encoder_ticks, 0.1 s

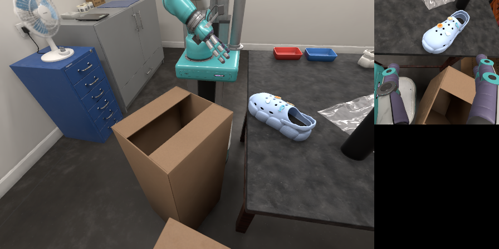R joints 6 2 137 44 69 -74, 329 144 943, 13 75 -65, 98 0 19, 106, tips 0 -63 122, 10 62 123, -10 62 123. Torso joints 459. Camera 942 178 1199, -69 -21 -69, -24 97 -6
2119,2072,3609,2551,2828,1209,106,0,-63,122,10,62,123,-10,62,123,459

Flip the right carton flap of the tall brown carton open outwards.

2119,2066,3604,2544,2833,1217,106,0,-63,122,10,62,123,-10,62,123,435
